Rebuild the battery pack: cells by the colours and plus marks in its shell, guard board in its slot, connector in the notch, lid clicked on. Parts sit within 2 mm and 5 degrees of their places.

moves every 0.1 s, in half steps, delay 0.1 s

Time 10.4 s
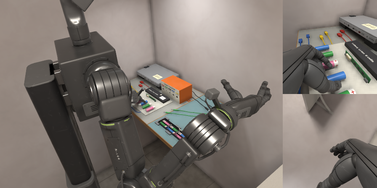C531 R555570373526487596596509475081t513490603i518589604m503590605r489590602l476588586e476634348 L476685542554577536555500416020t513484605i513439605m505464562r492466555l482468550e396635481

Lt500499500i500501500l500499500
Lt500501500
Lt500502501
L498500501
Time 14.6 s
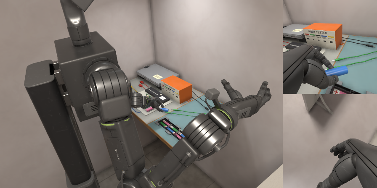C531 R555570373526487596596509475081t513490603i518589604m503590605r489590602l476588586e476635348 L506674494557581490472507404005t513473604i514447605m505463553r492465547l482465543e399636487

L553506422505550502500e544508529
L553508422505550502500e548506529
L553510422504550500500e555506529
L553512422504550500500
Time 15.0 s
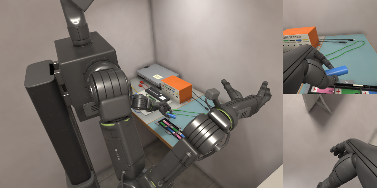C531 R555570373526487596596509475081t513490603i518589604m503590605r489590602l476588586e476635348 L515675480551583477446510416005t513473604i514447605m505463553r492465547l482465543e406637492

L552518425504550500500t503489497r500499499
L553524427506550499500
L545530437505546497500
L534534452504538498500
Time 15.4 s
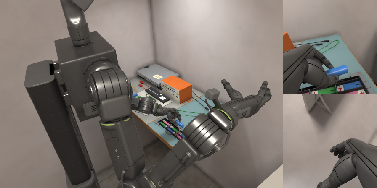C531 R555570373526487596596509475081t513490603i518589604m503590605r489590602l476588586e476635348 L524678466543584466425513435005t514473604i514447605m505463553r492464547l482465543e416638495

L520530472502526499500
hold
L501508497500506500500t500489497
hold
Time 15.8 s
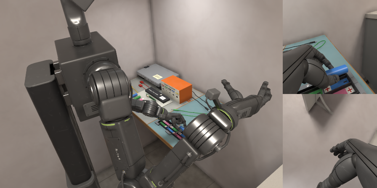C531 R556570373526487596596509475081t513490603i518589604m503590605r489590602l476588586e476635348 L527683461538584462416514447005t515473604i514447605m505463553r492464547l482465543e423638497

hold
hold
L497510499498504501500
L496522497498506501500
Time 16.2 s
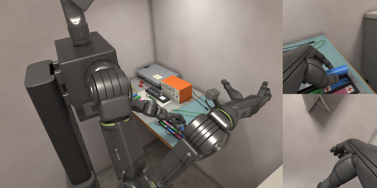C531 R555570373526487596596509475081t513490603i518589604m503590605r489590602l476588586e476635348 L527683461538584461416514448005t514473605i514447605m505463553r492464547l482465543e423638498

L495528498498506501500
L496526500
L496520502
L498514501
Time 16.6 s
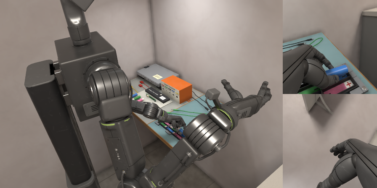C531 R556570373526487596596509475081t513490603i518589604m503590605r489590602l476588586e476635348 L527688461536584460414513450005t514473605i514447605m505463553r492464547l482465543e424638498

L499508498e507500501
L502504495t500491498i500508498
Lt500497499i500503499
Lt500501500i500499500
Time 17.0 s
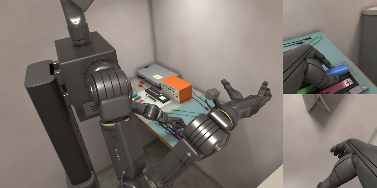C531 R555570373526487596596509475081t513490603i518589604m503590605r489590602l476588586e476635348 L527689460536584460414513450006t513473605i513446605m505463553r492464547l482465543e424638497

L497498499i501499500
Lt501502500i501498500
Lt500503500i500498500
Lt500504500i500498500m500500502r500501501l500500501
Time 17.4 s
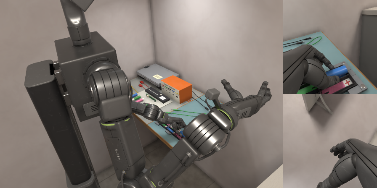C531 R555570373526487596596509475081t513490603i518589604m503590605r489590602l476588586e476635348 L527689460536584460414513450009t514475605i514445605m505463553r492464547l482465543e425638497

Lt499503500i499499500m500500505r500502505l501503503
L498498501t499496500i499502500m500501509r500502509l501503507
L498490501498494501500t499494500i499504500
L497482499499488503500t500494500i500504500l500500504
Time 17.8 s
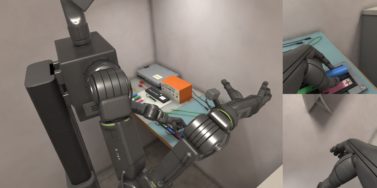C531 R556570373526487596596509475081t513490603i518589604m503590605r489590602l476588586e476635348 L527689460536584460414513450009t513476605i513444605m505464560r492466553l482468548e425638497

L496474500497484504500t500494500i500505500
L496472500499484503500t500495500i501505500
L496478502499488503500t500495500i501505500
Lt500495500i501505500
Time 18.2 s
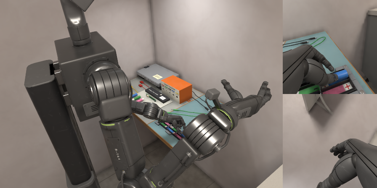C531 R555570373526487596596509475081t513490603i518589604m503590605r489590602l476588586e476635348 L527685460538584462419511443000t513469605i513450605m505464562r492466556l482467550e423639495

Lt500495500i500505500
Li500505500
Lt500498499
Lt500493498i501507498m500500499r500500499l500500499
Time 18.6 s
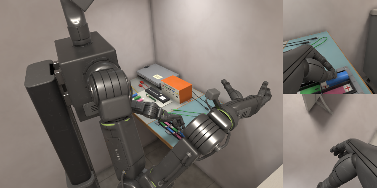C531 R556570373526487596596509475081t513490603i518589604m503590605r489590602l476588586e476635348 L527685460538585463420510441000t513465605i514454606m505464562r492466556l482467550e423639494

Lt500491497i501509497m500500498r500500498l500500498
Lt500494498i501505498m500500497r500500497
Ll500499498
hold
Lm500500498r500500499
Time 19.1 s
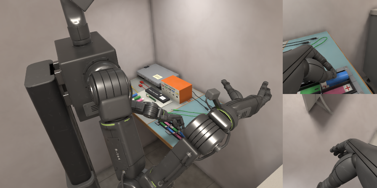C531 R555570373526487596596509475081t513490603i518589604m503590605r489590602l476588586e476635348 L527685460538585463420510441000t512464605i514455606m505464559r492466553l482466547e423639494

L498502501499500498500r500499499l501500499
L496512502r500499499
L496520502
L496524500r500500499
L498522501t501496498i501504499
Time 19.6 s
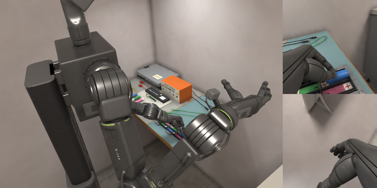C531 R555570373526487596596509475081t513490603i518589604m503590605r489590602l476588586e476635348 L527687460539584462420511441000t512464605i514455606m505464558r492465552l482466547e423639493

L496520502t501492498i501507498
L498516501t500490497i501508497
Li501508497m500500499l500500499
Lt500490497
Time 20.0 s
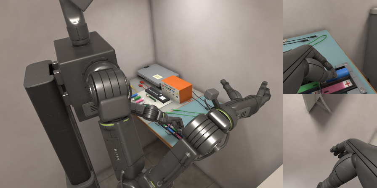C531 R555570373526487596596509475081t513490603i518589604m503590605r489590602l476588586e476634348 L527688460539584462420511441000t513464605i514455606m505464558r492465551l483467546e423639492

Lt500490497i501510497r499500499
hold
hold
L495496512
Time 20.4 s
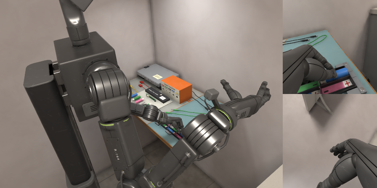C531 R555570373526487596596509475081t513490603i518589604m503590605r489590602l476588586e476635348 L527688460539584462420511441000t513464605i514455606m505464557r491466550l482466545e423639492

L486478525499498503500t500490497i501509497
L469464549498490501500t500496498i500503498m500500501r500500501l500500501e463488537
L451454572497480499500t500508500i499490501m500500503r500500503l500500503e443484538
L438460590497468499500t501516499i499483500m500500505r500500503l500501503e428482525
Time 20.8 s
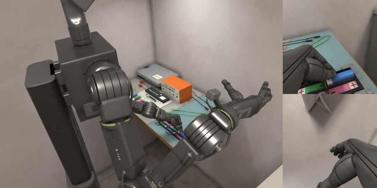C531 R556570373526487596596509475081t513490603i518589604m503590605r489590602l476588586e476635348 L524685465539584463421510439000t512465605i514456606m505464557r491466551l482467546e420639495

L432468597496460500500t500515499i498482500r500499503l500501503e420482511
L431478599495454498500i499491498r500500502l500500501e421482499
L432484601495452498500i500497499l501500501
L430488602496452497500t500502500
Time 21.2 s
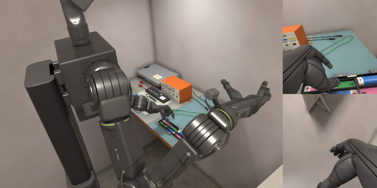C531 R555570373526487596596509475081t513490603i518589604m503590605r489590602l476588586e476635348 L513680481547583470437508423015t512480604i512440606m505464562r491465555l482467549e408636499

L430490602496452497500r500501501
L429494603496452497500e440478488
L430496602496452497500
L430496602496454497500
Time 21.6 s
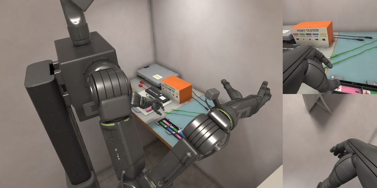C531 R555570373526487596596509475081t513490603i518589604m503590605r489590602l476588586e476635348 L502678499555582482460506409017t512481604i513440605m505464562r491466556l482467550e396632497

L430498602496452497500
L430500602496452497500e463486485
L432502601498452496500e470488486
L432504601498452496500e476490488
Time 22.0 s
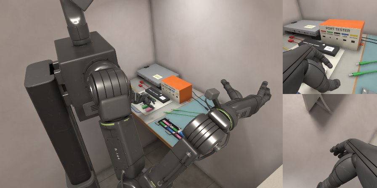C531 R555570373526487596596509475081t513490603i518589604m503590605r489590602l476588586e476634348 L491678516559580495486504401017t512481604i513440605m505464562r492466556l482467550e389629495

L430506602498452496500e481494485
L430508602498452496500e487496484
L432510601498452496500e493500486
L432514601498452496500e501502488
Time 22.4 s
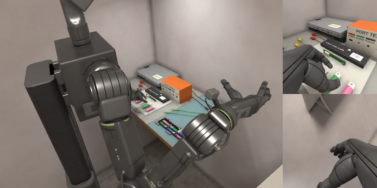C531 R555570373526487596596509475081t513490603i518589604m503590605r489590602l476588586e476635348 L480679534561579510513503401017t512481604i513440605m505464562r492466556l482467550e385627493

L433516599498452496500e506508490
L436520595500452496500e513512491
L441522588500452496500e521516489
L452526569500458496500
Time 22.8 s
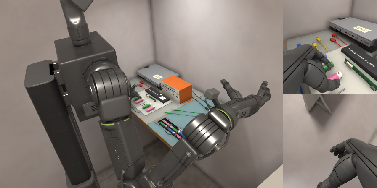C531 R555570373526487596596509475081t513490603i518589604m503590605r489590602l476588586e476635348 L471681549558578523535501406017t512481604i513440605m505464562r492466556l482467550e385628492

L466526548500466496500
L480520528
L492512511500490500500
hold
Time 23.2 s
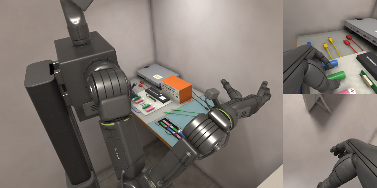C531 R555570373526487596596509475081t513490603i518589604m503590605r489590602l476588586e476634348 L464685559554576535554500416017t512481604i513440605m505464562r492466556l482467550e389630490

hold
hold
L498508501
L499518503
L499524503
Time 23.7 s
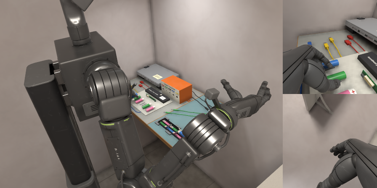C531 R555570373526487596596509475081t513490603i518589604m503590605r489590602l476588586e476634348 L464686559554577535555500416017t512481604i513440605m505464562r491466556l482467550e390631490

L500524500
L499520498
L497516499t500497500i500503500
Lt500495500i500505500
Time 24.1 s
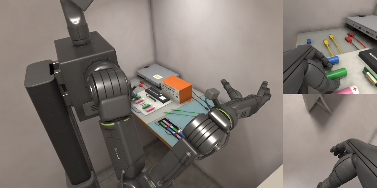C531 R555570373526487596596509475081t513490603i518589604m503590605r489590602l476588586e476634348 L464690559554577535555500416017t512481604i513440605m505464562r492466556l482467550e392632489

L498506501i500505500
Lt500496500i500505500
Lt500496500i500505500
Li500506500
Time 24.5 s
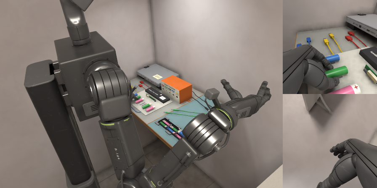C531 R555570373526487596596509475081t513490603i518589604m503590605r489590602l476588586e476634348 L464691559554577535555500416009t513476604i513446606m505464562r492466556l482467550e392632489

Lt500500499i500502499
Lt500496499i501506498r500500499
Lt501491497i502510496m500500498r500500498l500500498
Lt501488497i502512496m500500497r500500497
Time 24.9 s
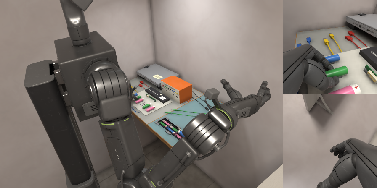C531 R555570373526487596596509475081t513490603i518589604m503590605r489590602l476588586e476634348 L464691559554577535555500416007t513476604i513448605m505464562r492466555l482467550e392632489

Ll501500498
L499494498m500500497r500500498l501500498
L501484497r500500498
L505470488m500500497r500500498l500500498e490496503
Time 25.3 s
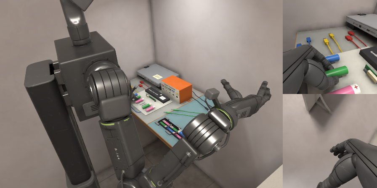C531 R555570373526487596596509475081t513490603i518589604m503590605r489590602l476588586e476634348 L464691559554577535555500416006t513475604i513449605m505463559r492467553l483467547e392632489

L514456475e489496496
L526448458500504500500m500500497r500500498l500500498e489496492
L537448444501514502500e488496490
L544456431501526502500e484492495
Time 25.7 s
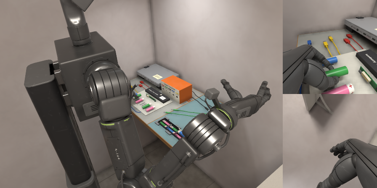C531 R555570373526487596596509475081t513490603i518589604m503590605r489590602l476588586e476634348 L466685556554577535555500416006t512475604i513449605m505463556r492467550l482467545e390632489

L549464424502538504500m500499498r500499498l500499499e479488502
L552472420502546504500e479484511
L552478420503548505500e481486516
L553482418503550505500e486488521
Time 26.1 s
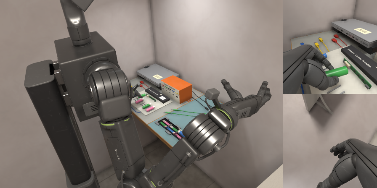C531 R555570373526487596596509475081t513490603i518589604m503590605r489590602l476588586e476634348 L474678543558578526538502408006t512475604i513449605m505462553r492466548l482466544e388630488

L553486418503550505500e492490524
L554488417502550504500e497492526
L555492418502550504500e505494527
L555494418502550504500e510498529
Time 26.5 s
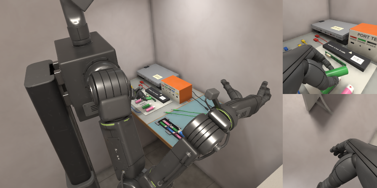C531 R555570373526487596596509475081t513490603i518589604m503590605r489590602l476588586e476635348 L483675529560579510511504401007t512475604i513449605m505462553r492466548l482466543e386628492

L555496418504550504500e515500530
L554500417504550503500e521502532
L554500417505550502500e527504531
L554504417504550503500e531506531
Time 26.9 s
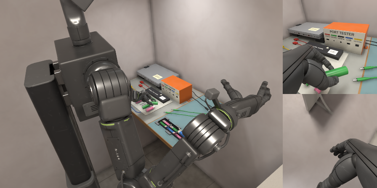C531 R555570373526487596596509475081t513490603i518589604m503590605r489590602l476588586e476634348 L493675515559581495483507402007t512475604i513449605m505462553r492466548l482466543e388628496

L555504418505550502500e539508532
L557506418505550502500e545510531
L557508418505550502500e549510531
L555512418505550502500e556510530
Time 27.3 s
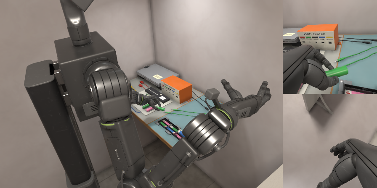C531 R555570373526487596596509475081t513490603i518589604m503590605r489590602l476588586e476635348 L502676500554582482456509411007t512475604i513449605m505462553r492466548l482466543e394630501

L555516418504550500500e559510529
L554522419504550500500
L554528421504550500500t502488497i501510497r500499499l500499499
L547532434504546500500
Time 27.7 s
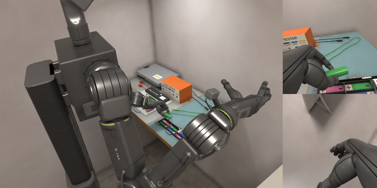C531 R555570373526487596596509475081t513490603i518589604m503590605r489590602l476588586e476634348 L511678486546583470432512427007t512475604i513449605m505462553r492466548l482466543e404632505

L536534451504540498500
L521530471504528498500
L509518487502516499500i502511496r499499500
hold
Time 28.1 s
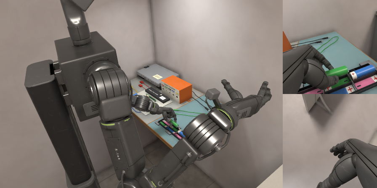C531 R556570373526487596596509475081t513490603i518589604m503590605r489590602l476588586e476634348 L518684476539584462417514445006t513474604i513448605m505462553r492465547l482465543e413633507

hold
hold
hold
L496504502499502498500
L495510503
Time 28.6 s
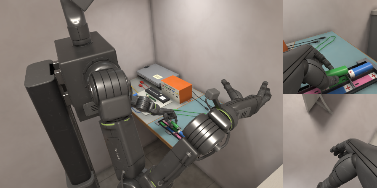C531 R555570373526487596596509475081t513490603i518589604m503590605r489590602l476588586e476634348 L518685475538584461416514448006t513474604i513448605m505462553r491464547l482465542e414633508

L495516503
L496518502
L498518501
L498514501
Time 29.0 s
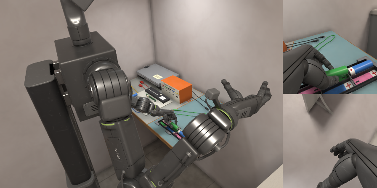C531 R555570373526487596596509475081t513490603i518589604m503590605r489590602l476588586e476634348 L518687475538584461415514449006t513474604i513448605m505462553r491464547l482465542e414633507

L499510498
L500504496t501492498i501508498
L502500495t500497499i500503499
Lt500501500i500499500
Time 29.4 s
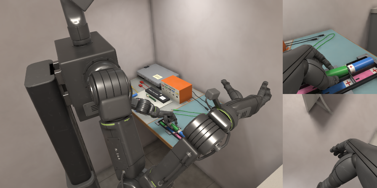C531 R555570373526487596596509475081t513490603i518589604m503590605r489590602l476588586e476634348 L518689475538584461415514449006t513474604i513448605m505462553r491464547l482465542e414634506

Lt500501500i500499500
Lt500502500i500498500
Lt500502500i500498500
Lt500503500i500497500m500500502r500500501l500500501
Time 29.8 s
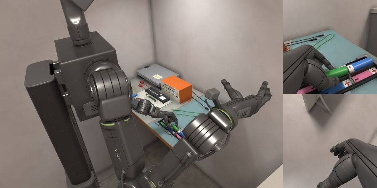C531 R555570373526487596596509475081t513490603i518589604m503590605r489590602l476588586e476634348 L518689475538584461415514449009t513476604i513446605m505462553r491464547l482465542e415634506

Lm500502503l500501504
Li500498500m500502506r500502505l500501503
Lm500501506r500501503l501502503
Lt500496500i500503500m500499506r500501506l501501505
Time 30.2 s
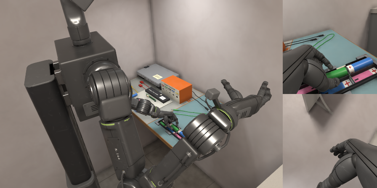C531 R555570373526487596596509475081t513490603i518589604m503590605r489590602l476588586e476634348 L518689475538584461415514449012t512479604i513443605m505464556r491465549l481466545e415634506

L498490501499496503500t500495500i500505500
L496482500497490504500t500495500
L496474500498486505500t500496500i500505500e496500500
L494472501497486504500t500496500i500505500
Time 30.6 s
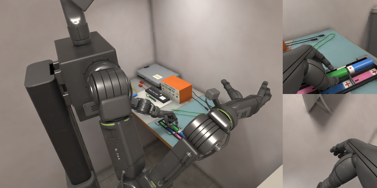C531 R555570373526487596596509475081t513490603i518589604m503590605r489590602l476588586e476634348 L518688475538584461416513447007t513475604i513447605m505463562r491466555l482467550e414634506

L494478501497490504500t500496500i501505500
Lt500496500i501505500
Lt500496500i501505500
Lt500496500i500505500
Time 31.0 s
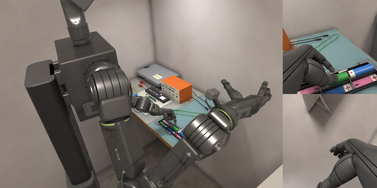C531 R555570373526487596596509475081t513490603i518589604m503590605r489590602l476588586e476635348 L518685475538584462420510441000t513470604i514453606m505463562r491466555l482467550e414634506

Lt500495500i500504499
hold
Lt500495498i501506498l500500499
Lm500500497r500500498l500500498
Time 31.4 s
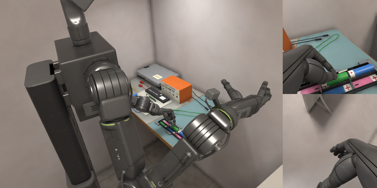C531 R555570373526487596596509475081t513490603i518589604m503590605r489590602l476588586e476635348 L518684475538584462420510441000t513466605i514456605m505463562r491466555l482467550e414634506

L500504500
L503514501r500500498l501500498
L503522501m500500498r500500498l501499498
L500526500502502499500m500500498
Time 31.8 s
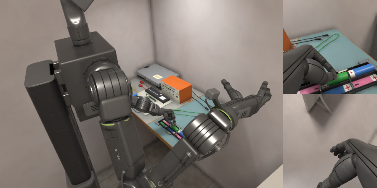C531 R555570373526487596596509475081t513490603i518589604m503590605r489590602l476588586e476635348 L518685475538584462420510441000t512466604i514457605m505463559r491466553l482467548e414634505

L498522501r500499498
L498520501l500500499
L498520501t500491497i501508497
hold
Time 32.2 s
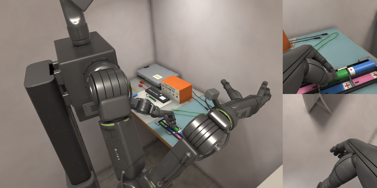C531 R555570373526487596596509475081t513490603i518589604m503590605r489590602l476588586e476634348 L518688475539584463419511442000t513467604i514457605m505463558r491465551l482466546e414635504

Lm500500499
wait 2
L493496508
L488480520t500492497r500500499
L477464539502508504500t500497499i501502499m500500501r500500501
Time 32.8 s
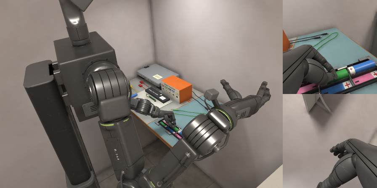C531 R555570372526487596596509475081t513490603i518589604m503590605r489590602l476588586e476635348 L518688475539584462419511442000t513467604i514457605m505463557r491465551l482466546e414635504

L468456552507520505500t500508500i499491500m500500504l500500501
L462460562513532507500t500514500i499484500m500500505l500500503
L459470565516540510500t500514500i499484500m500500504r500500502
L458476568517544512500i499490500
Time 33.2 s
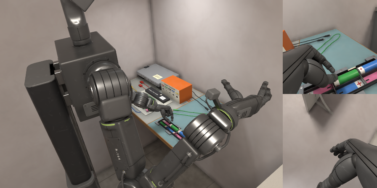C531 R555570373526487596596509475081t513490603i518589604m503590605r489590602l476588586e476635348 L514683482533587462414511450003t513472604i514450605m505463560r491465552l482467547e412628516

L457480571519544511500r500500502l500500501
L457484571518544509500
L455488570520546508500r500500501
L455490570521546507500
